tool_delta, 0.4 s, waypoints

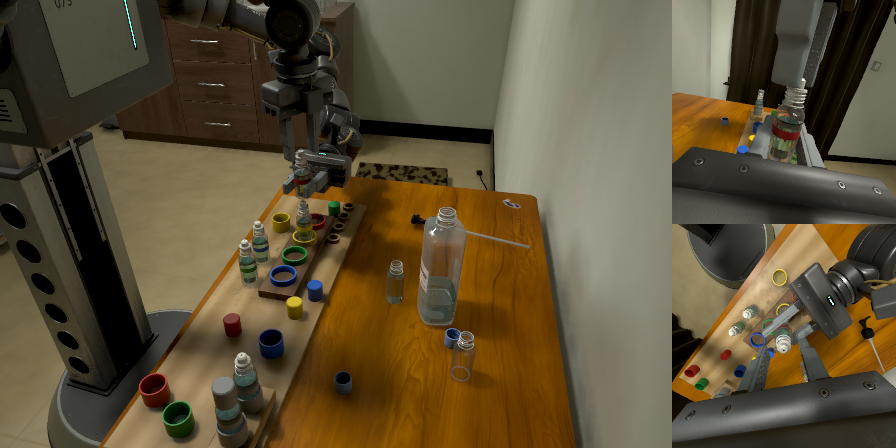R -66 360 784, 0 100 1, 74 0 67, 41. L -74 429 768, -38 -5 -92, -92 0 38, 29. Base. Camera 590, -1 55 84, 100 2 0

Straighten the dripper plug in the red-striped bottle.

R500499483 L500500500500500500490 B500500500
